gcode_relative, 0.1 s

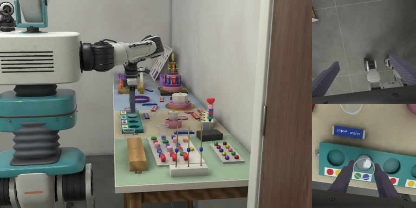R 551 -384 65, 1 -2 -100, -100 1 -1, 50. L 406 172 312, 0 0 -100, 0 -100 0, 128. Base. Camera -1308 -262 556, 96 -13 -24, -13 -99 0

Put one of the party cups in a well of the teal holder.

T1 G91 G1 X-0.4 Y-0.6 Z-5.5 A0.0 B0.0 C0.0 S46.3
